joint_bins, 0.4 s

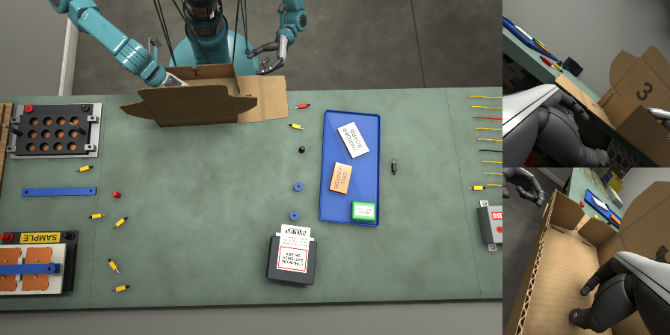R joints 32 19 -48 93 43 -62 -18, 440 -27 18, 0 0 -100, 47 88 0, 14, tips 15 26 124, 16 66 125, 7 43 74. L joints -22 9 5 73 144 -57 -62, 297 188 -13, 40 -92 -3, -91 -39 -10, 34, tips 15 -13 125, 15 -81 125, 6 -44 74. Torso joints 354. Base. Camera 899 159 1007, -24 1 -97, 2 100 0

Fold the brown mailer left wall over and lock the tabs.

128 128 128 128 128 128 128 46 129 126 128 128 130 128 128 128 128 132 127 127 127 126 131 129 89 128 128 128 128 128 128 128 128 128 128 128 128 128
